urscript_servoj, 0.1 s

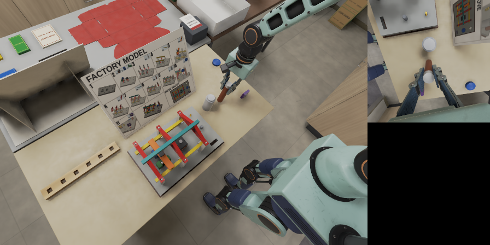R joints 13 37 5 115 -6 28 -100, 463 -68 121, 0 0 -100, 99 11 0, 24. Torso joints 455. Base. Camera 283 408 741, 24 -32 -92, -63 -77 10
servoj([0.2251, 0.6538, 0.0806, 2.0070, -0.0984, 0.4858, -1.7520])
rq_move(210)
set_torso([0.455])
set_base([0.000, 0.000, 0.0000])

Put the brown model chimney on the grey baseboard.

servoj([0.2318, 0.6151, 0.0886, 2.0080, -0.0956, 0.5249, -1.7543])
rq_move(255)
